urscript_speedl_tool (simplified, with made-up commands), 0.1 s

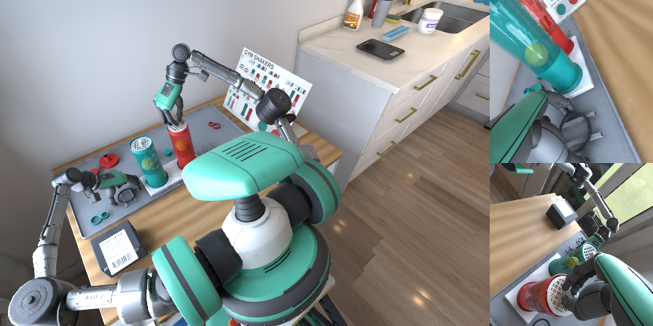R -246 545 673, 0 99 15, -60 12 -79, 4, tips 15 37 124, 24 55 125, 6 57 125, -10 41 60, -22 40 55. L -455 767 516, 0 100 1, -65 1 -76, 80, tips 15 1 124, 24 -94 125, 6 -94 125, -10 -40 66, -21 -39 60. Base. Camera 786, -1 75 66, 100 2 0

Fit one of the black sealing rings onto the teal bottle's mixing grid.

right: speedl(in_tool([-0.003, 0.008, 0.009, -0.04, -0.01, 0.01]), a=5)
right: rq_move(255)
right: set_thumb([0.001, 0.018, -0.005])
right: set_index([0.000, 0.000, 0.000])
right: set_middle([0.000, -0.015, -0.005])
right: set_ring([0.000, 0.000, 0.000])
right: set_little([0.000, 0.000, 0.000])
left: speedl(in_tool([0.000, 0.000, 0.000, 0.00, 0.00, 0.00]), a=5)
left: rq_move(44)
left: set_thumb([0.000, 0.000, 0.000])
left: set_index([0.000, 0.000, 0.000])
left: set_middle([0.000, 0.000, 0.000])
left: set_ring([0.000, 0.000, 0.000])
left: set_little([0.000, 0.000, 0.000])
set_base([0.000, 0.000, 0.00])
